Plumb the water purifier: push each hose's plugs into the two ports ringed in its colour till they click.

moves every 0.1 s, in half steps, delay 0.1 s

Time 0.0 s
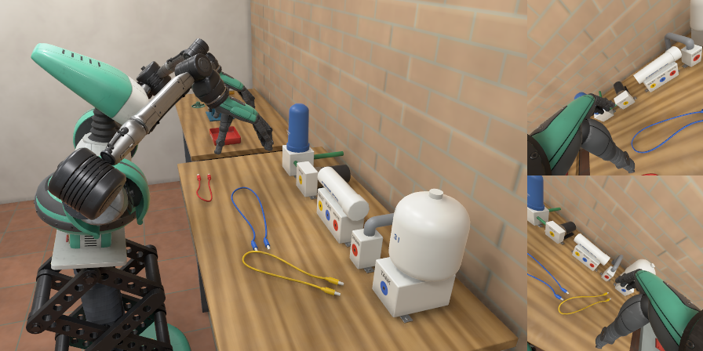C527 R484599488500600499595500532096t515488623i521606624m504606625r487607622l472604602e424582410 L474608581500600500405500468096t515512623i521394624m504394625r487393622l472396602e399593632

hold
R497492499 L497490499e513512501
R496476500e487472501 L497474497e532522498
R496458500501500497500e481452501 L497460497501500497500e540520492
R497452499e481442501 L497454499e538514487
R499460498500500500500e486442502 L498460501500500500500e534510484
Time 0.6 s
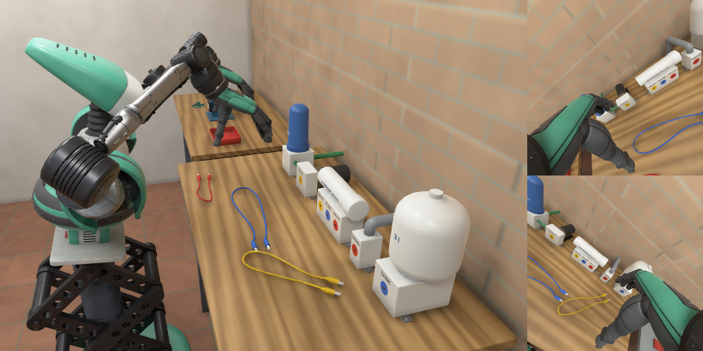C527 R484591488501600500595499532096t515488623i521606624m504606625r487607622l472604602e421574410 L474600580501600500405501468096t515512623i521394624m504394625r487393622l472396602e407597631

R503476501e493456503 L503476501e534520482
R507494501499500503500 L507494501499500503500e532530483
Le520522490
hold
hold
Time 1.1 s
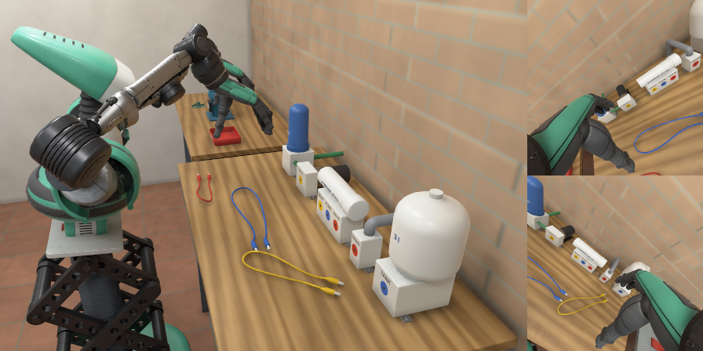C527 R485589488499600499595501532096t515488623i521606624m504606625r487607622l472604602e420568410 L475598581500600499405499467096t515512623i521394624m504394625r487393622l472396602e413601628

R496496500
hold
Lr500502501
Li501500500m501500500r500525500l501510505
Li502500500m502500500r501555484l504540505
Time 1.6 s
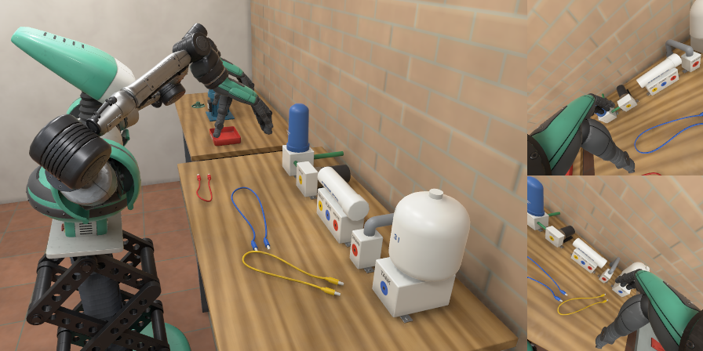C527 R484589488499600499595501532096t515488623i521606624m504606625r487607622l472604602e420568410 L474598581500600499405500467096t515512623i521394624m504394625r488395622l472396602e413601628

Li502500500r502559458l507562483
Lr502537446l506551456
Lr501512463l503523457
Ll500502475
L500500500r500499497l500499494
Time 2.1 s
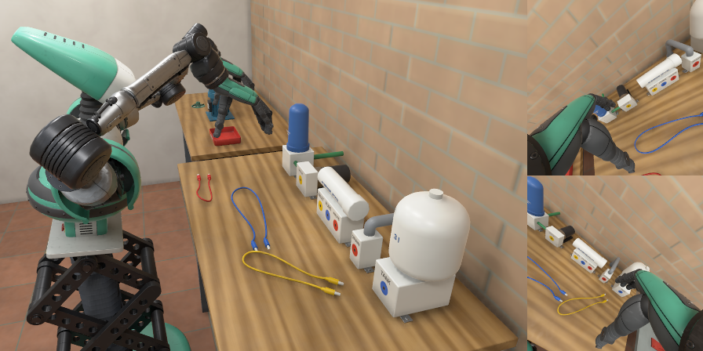C527 R484589488499600499595501532096t515488623i521606624m504606625r487607622l472604602e420568410 L474598581500600499405500467096t515512623i523394624m506394625r490460568l479462565e413601628

Lr500499499l501500498 B500499499
Ll501500498 B500494495
B501484487
B501472479
B502462471
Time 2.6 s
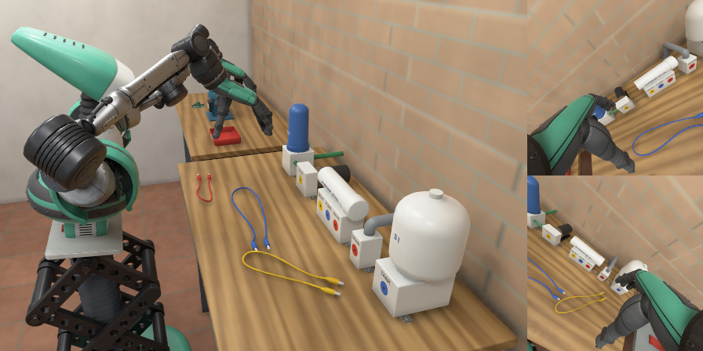C527 R485588480500600499596501529096t515488623i521606624m504606625r487607622l472604602e418568403 L478598573500600499404500471096t515512623i523394624m506394625r490459567l479461560e419601621

B501454465
B501448460
B501445457
B501444456
B501446457
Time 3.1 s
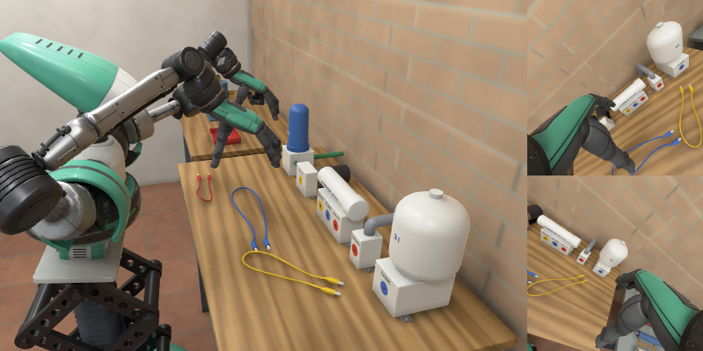C527 R487589436499600499599501514096t515488623i521606624m504606625r487607622l472604602e410568371 L494598529500600499401500485096t515512623i523394624m506394625r490459567l479461560e442601587

B501449461
B501455465
B501463471
B501473478
B501484487
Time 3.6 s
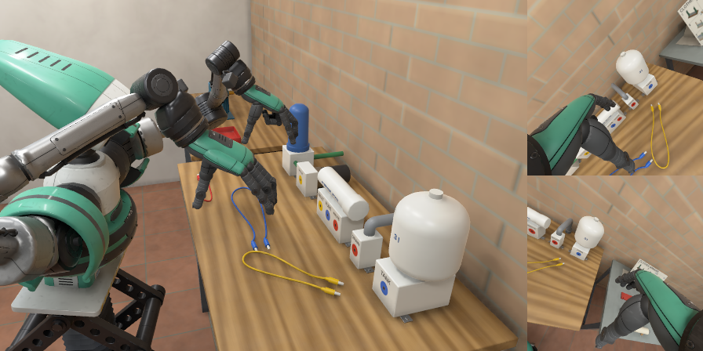C527 R484589401499600500600501502096t515488623i521606624m504606625r487607622l472604602e399568347 L502597492500600500400500497096t515512623i523394624m506394625r490459567l479461560e457601557

hold
hold
hold
hold
hold
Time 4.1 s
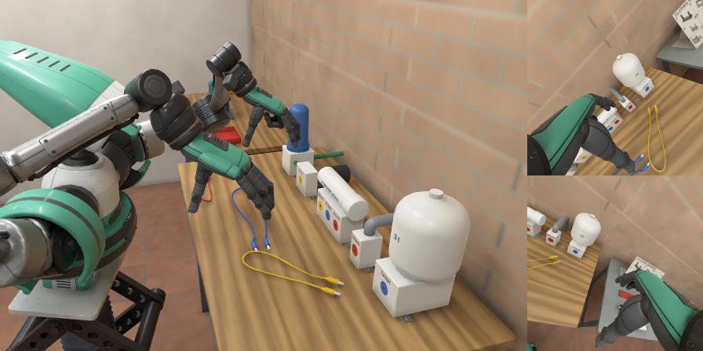C527 R483589401499600499600501502096t515488623i521606624m504606625r487607622l472604602e398568346 L502598492500600499400500498096t515512623i523394624m506394625r490459567l479461560e458601555

L511522491500490500500t500499500i500503501m500501500e496498506
L525548492497478499500t500494501i500510501m500507500e488488513
L536572492497468497500t500488501i500514501m500512500e489486511
L541586490495462498500t500486501i501512500m500512500e494484502
L546598486495460498500t500488500i501511500m500512500e503492492
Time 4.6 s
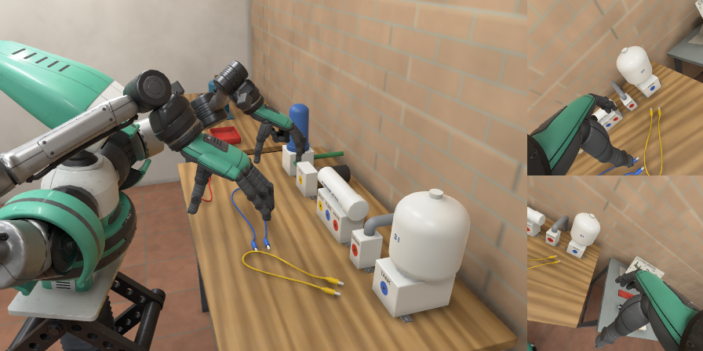C527 R483589400499600499600501501096t515488623i521606624m504606625r487607622l472604602e398568346 L509612489501600497403500477079t515501624i523409626m506405625r490459567l479461560e456599557

L548596485496458495500t500489500i500511500m500512500
L547596483496458495500t500487500i500511500m500512500
L548598485496458495500t500487500i500511500m500512500
L548596485496458495500t500489500i500512500m500512500
L546596486498458494500t500491500i500506500m500511500e528532452
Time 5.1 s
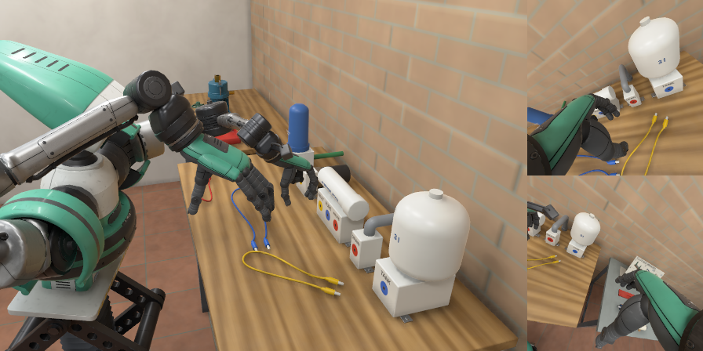C527 R483589400499600499600501501096t515488623i521606624m504606625r487607622l472604602e398568346 L522638485506600495419502441042t515482624i524426626m506424625r490459567l479461560e463606548

L545594484498458494500t500498500i500504500m500505500
L547594483498458494500t500497500i500502500m500503500
L547594483498458494500i500503499l500500499
L545596484500460494500t501487497i499507498m500507498r500500498l500500498
L542594485500462494500t500498500i500501500m500501500r500500499l500500499e514540428
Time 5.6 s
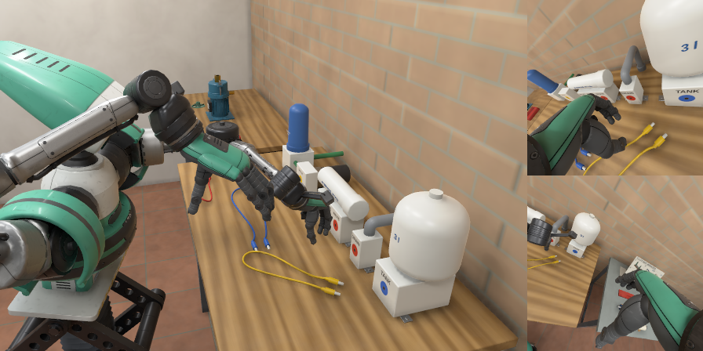C527 R483589400499600499600501501096t515488623i521606624m504606625r487607622l472604602e398568346 L535664481512599498447504415027t515475624i524433625m506432625r490459566l479461560e469617531

L538590487499466496500i500498500
L529578491499474496500i500496501r500500501
L519568494499484496500
L509550496
L502534499500498500500
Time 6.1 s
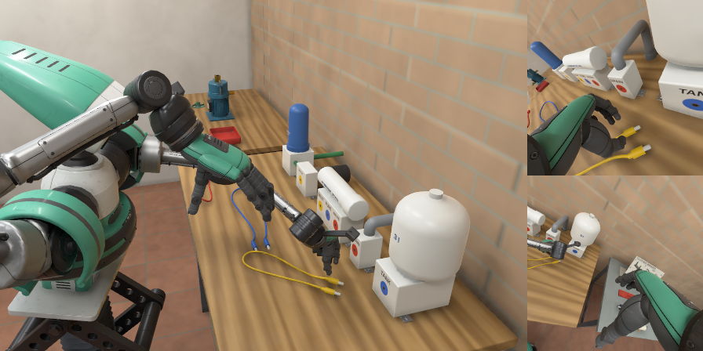C527 R484589400499600499600501501096t515488623i521606624m504606625r487607622l472604602e398568346 L542684479515599500466505406030t515476624i523430625m506431625r490460566l479461559e470626518

L500516500
L500504500
hold
hold
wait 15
L503512497499498498500t500498500
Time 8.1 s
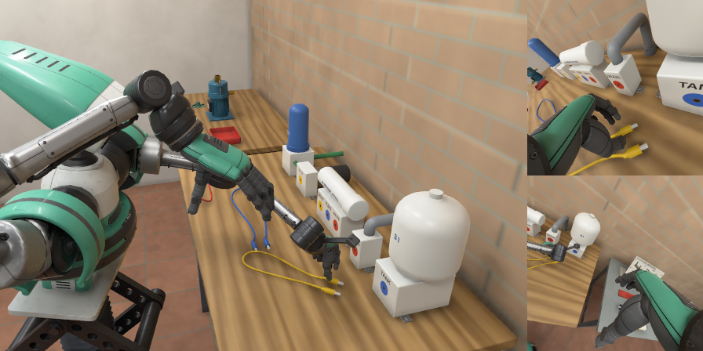C527 R483589400499600499600501501096t515488623i521606624m504606625r487607622l472604602e398568346 L542686479514599500466505406030t515476625i523430625m506431625r490460566l479461559e470627517

L506524493t501490498i500504499m500504499r500500499
L504530494t500497500i500502500m500502500r501500500
L501526497t500494499i500503500m500503499
L501518502t501486496i499507499m500507498r500500498l501499498
L502510506t500499500i500501500m500501500r499500500l500499500
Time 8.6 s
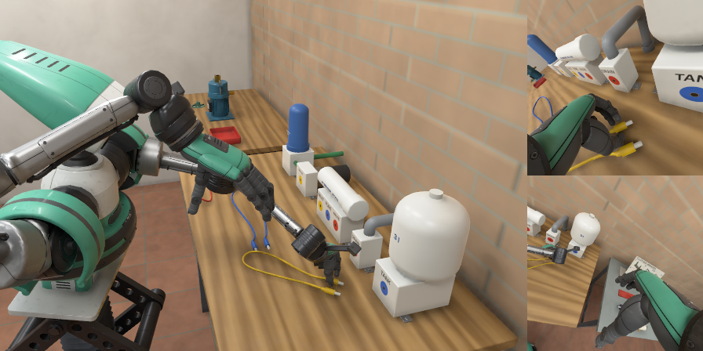C527 R483589400499600499600501501096t515488623i521606624m504606625r487607622l472604602e398568346 L543692478515599500467505406019t515469624i523434625m506435625r491460566l479461559e469630514

L503510507t499507501m500498501l500500501
L502510506t499511503i501497501m501496502
L501508504r500500501
hold
Lm500499500
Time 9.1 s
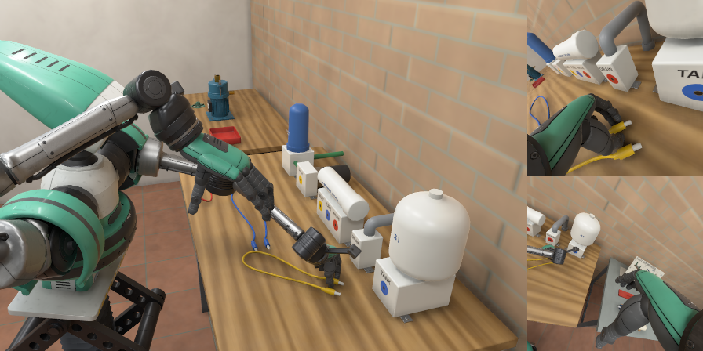C527 R483589400499600499600501501096t515488623i521606624m504606625r487607622l472604602e398568346 L543694479515599500467505406021t515470624i524434626m507434625r490460566l479461560e469631514

Lt500504500
Lt500498500i500504500m500503500
L499504503t500496500i500506500m500505500
L500504504i500506500
Lt500495500i500506500m500505500
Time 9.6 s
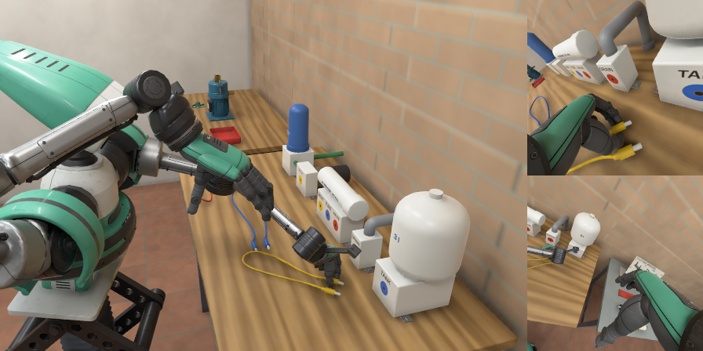C527 R483589400499600499600501501096t515488623i521606624m504606625r487607622l472604602e398568346 L543694479515599500467505406018t515470624i524437626m507436625r490460566l479461560e469631515

Lt500495500i500506500m500505500
L501504502t500499500i500502500m500505500
Lt500498499i499503499m500501500
Lt501490497i499506498m499503498r500500499l500500499
Lt502481494i498509497m499506497r500500497l501500497
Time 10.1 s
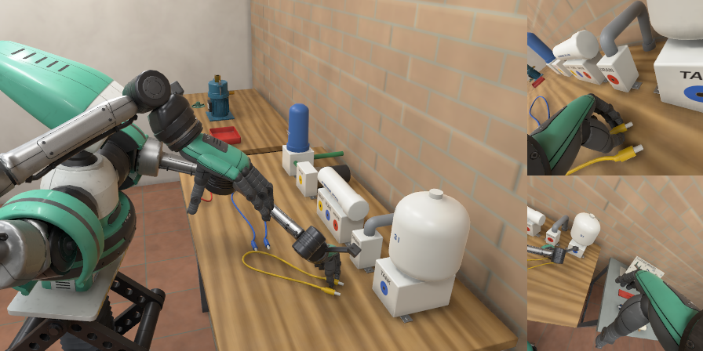C527 R483589400499600500600501501096t515488623i521606624m504606625r487607622l472604602e398568346 L543693480515599500467505406012t515469625i524442626m507442626r490460566l479461560e469631515

Lt502476492i498511496m499508496
Lt502478492r500500497l501499497
Lm500508496r500500497l501499497
L498500501e503492501
L498494501r500500497l500500498
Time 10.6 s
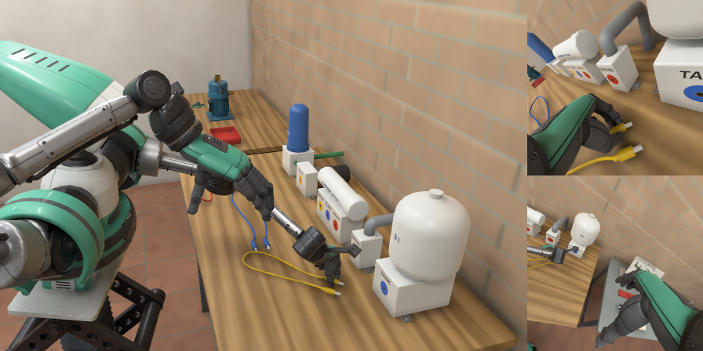C527 R483589400499600499600501501096t515488623i521606624m504606625r487607622l472604602e398568346 L543694480515599500467505406009t515466624i524443626m506442625r490460562l479460555e469630515

L498478501t502482494m499508497l500500498
L499454503t502486496i498509497m499506498r500499497l500500498
L497432514499498498500r500499497l500499498
L490418534499496498500
L484416556497492499500t502484495m500507497r500499498l500499499
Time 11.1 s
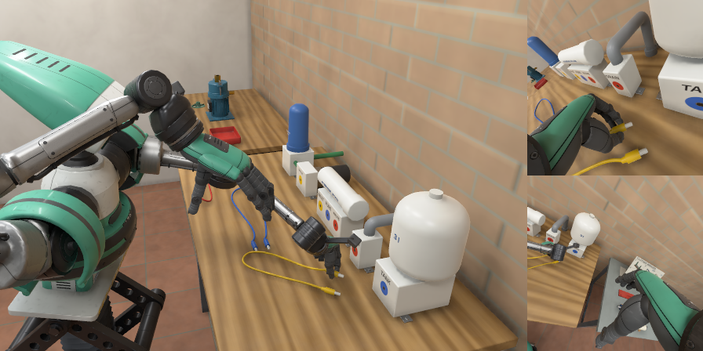C527 R483589400499600500600501501096t515488623i521606624m504606625r487607622l472604602e398568346 L543683482516599500468505406010t515467624i524443626m506442626r490459558l479460552e470625522

L479426575495488498500t502482494i498510496m500508496l500499499e492466581
L475436588495486498500t503480493i498511496m499509496r500499499e483468587
L475438592496488500500t503479492m499509495r500498499e478474584
L475442592495488498500e471478583
L472450596495486498500e466482581
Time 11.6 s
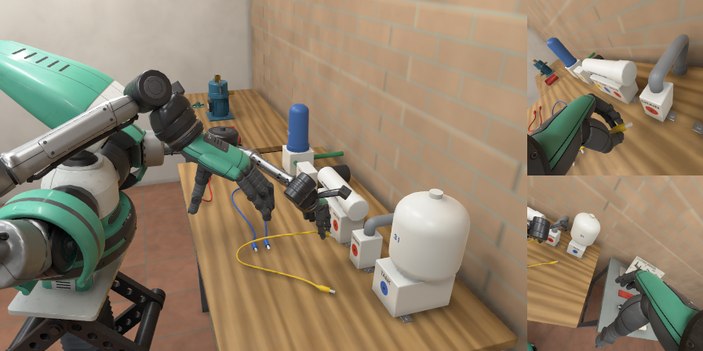C527 R483589400499600500600501501096t515488623i521606624m504606625r487607622l472604602e398568346 L538666500519598498477502403009t515467624i524443626m506442625r490458556l478458551e466618540

L473460599495484498500e460486577
L471474604495484498500e455492574
L472488606497484497500t502482494i497510496m499508496e448498573
L470500607497484497500t502486496i498509497m499506497e443502568
L470504607494484496500e441502563
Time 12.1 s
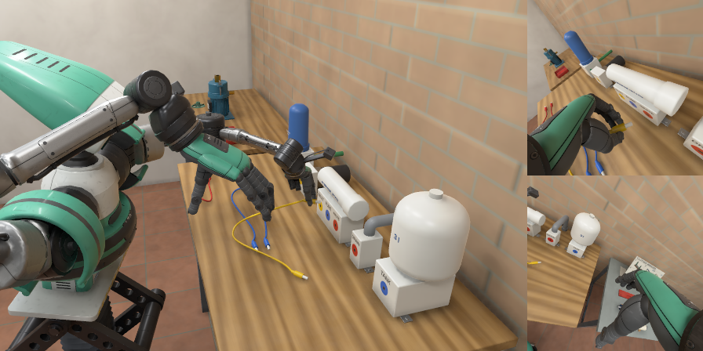C527 R483589400499600500600501502096t515488623i521606624m504606625r487607622l472604602e398568346 L530657527522597496490498401009t515466624i524443626m506442625r490457556l478458551e455615561

L470506607494484496500e436500560
L472508606497484497500t502485495e439500551
L472512606497484497500e438500544
L471518604496484495500
L470528603496484495500
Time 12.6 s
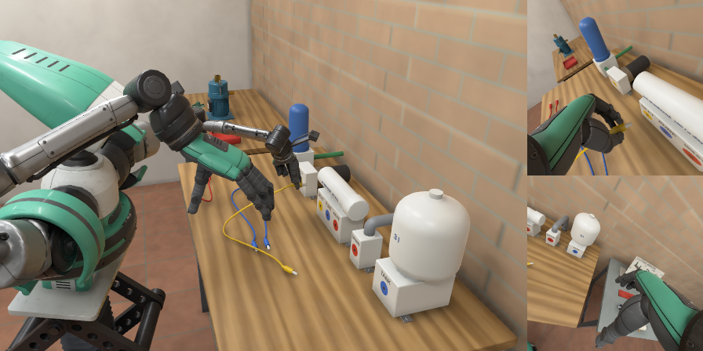C527 R483589400499600500600501501096t515488623i521606624m504606625r487607622l472604602e398568346 L522659559527596495506493400010t515467624i525443626m506442625r490457556l478458551e434616578

L471536600496484495500
L474544597496486495500
L474548595498486494500
L474548595498486494500t502484495
L475548594498486494500t503482494i497510496m500507497
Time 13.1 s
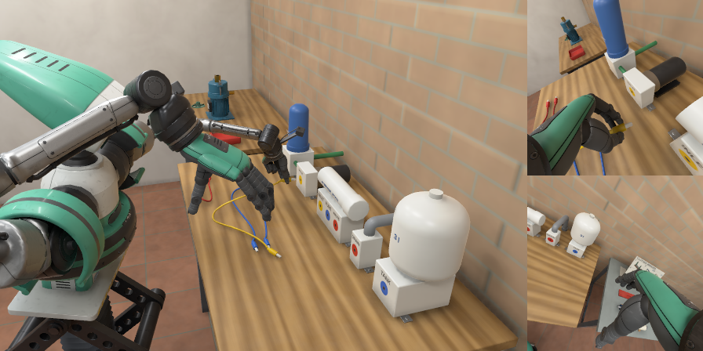C527 R483589400499600500600501501096t515488623i521606624m504606625r487607622l472604602e398568346 L514670585533594496519489402010t515467624i525443626m506442625r490457556l478458551e420617584

L481550592496486495500t503480493i497511495m500508496
L495548579499488496500t503479493i497512495m500509496
L514542561499492498500
L528536538499494498500
L530526520
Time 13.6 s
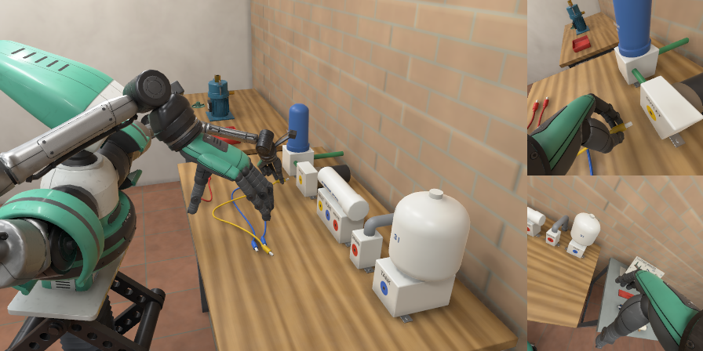C527 R483589400499600499600501501096t515488623i521606624m504606625r487607622l472604602e398568346 L512681604536593497528486405009t515467624i524443626m507442625r490457556l478458551e419619585

L523514508e527502491
L512504502t502482494i498511496m499507497
Lt501485495i499509497m499505498
hold
hold
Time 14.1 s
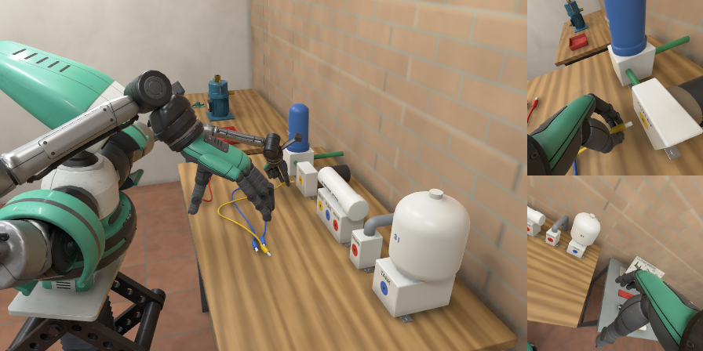C527 R483589400499600499600501502096t515488623i521606624m504606625r487607622l472604602e398568346 L517685607537593498530486406010t515467624i524442626m506442625r490457556l478458551e424620583

hold
hold
hold
L509494501500502504500
L518490501499502507500
L522488500497502510500
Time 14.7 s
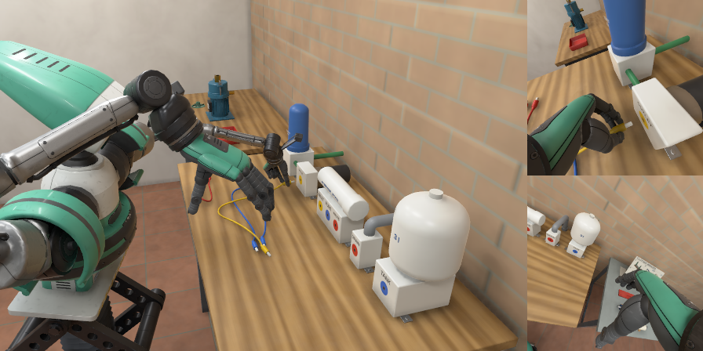C527 R483589400499600499600501501096t515488623i521606624m504606625r487607622l472604602e398568346 L518685607535594497529486405010t515467624i524442626m506442625r490457556l478458551e426620582

L520488501497502510500t501484495i497510496m500506497
L515492500499502507500t501485495
L509496501
L507500501i499509497
L506500504
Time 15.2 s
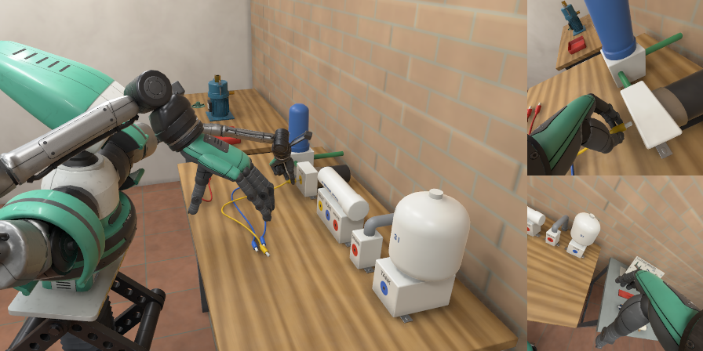C527 R483589400499600499600501501096t515488623i521606624m504606625r487607622l472604602e398568346 L522683607529596495529486405010t515467624i523443626m506442625r490457556l478458551e431620580

L508500503
L510498503
hold
Lt502484495i498510496
Lt502482494i497511496m499507497
